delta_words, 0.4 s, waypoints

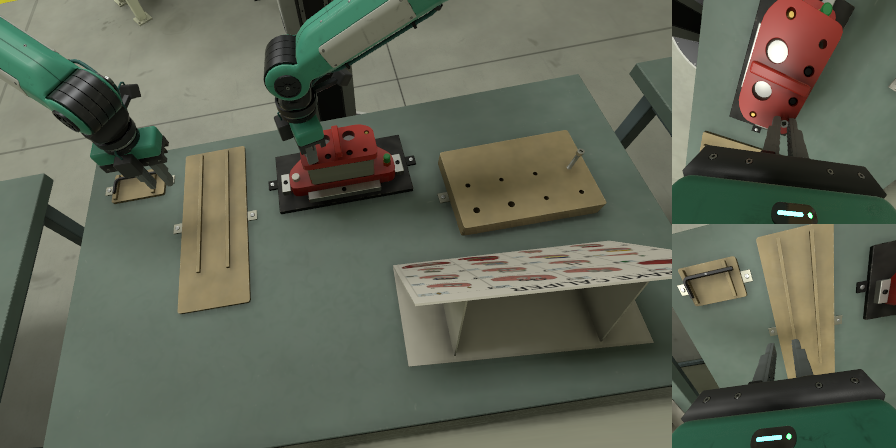R -412 588 417, 0 100 0, 99 0 13, 24. L -119 609 471, -1 100 -2, 36 -1 -93, 11. Base. Camera 1541, -10 89 45, 99 11 0

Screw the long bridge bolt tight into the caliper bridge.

R right 0 tipaway 0 L away 2 tipaway 0 open 11 B500500500
